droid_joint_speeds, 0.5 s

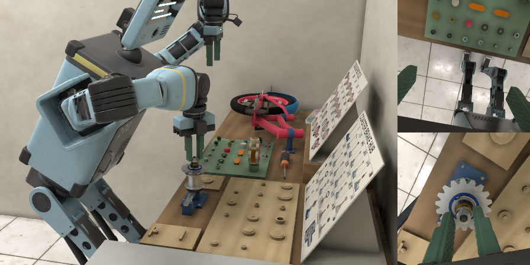R joints 148 49 -105 128 -72 84 121, 391 -196 145, 0 0 -100, 72 70 0, 23. L joints 158 47 -80 113 -49 112 -104, 354 213 354, 0 0 -100, 0 -100 0, 110. Torso joints 363. Base. Camera 715 -1389 627, -24 92 -32, 97 25 -1

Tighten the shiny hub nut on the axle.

[-0.07, 0.00, 0.08, -0.01, -0.02, 0.05, -1.00, 0.80, 0.00, 0.00, 0.00, 0.00, 0.00, 0.00, 0.00, 0.00, 0.000, 0.000, 0.000, 0.000]
